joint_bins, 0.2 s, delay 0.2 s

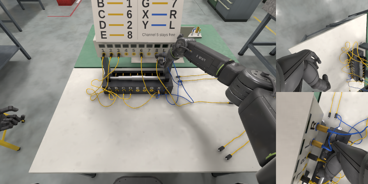R joints 73 25 -79 54 -88 52 -47, 714 -98 207, 45 83 -33, 1 -37 -93, 6, tips 14 26 90, 15 51 91, 5 38 57, -8 35 51, -18 34 45. L joints 76 104 -100 97 -40 61 -101, 363 440 236, 36 -92 -16, 0 -17 99, 23, tips 14 -15 91, 14 -64 92, 6 -37 62, -8 -34 55, -18 -33 50. Torso joints 862. Base. Head 0 53. Camera 131 2 674, 60 0 -80, 0 -100 0

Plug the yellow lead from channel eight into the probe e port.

129 152 123 169 111 127 159 75 128 129 127 128 127 128 128 128 129 128 128 129 128 128 128 128 127 128 127 128 128 128 75 128 128 128 128 128 128 128 128 128 128 128 128 128 128 128 128 128 128 128 128 128
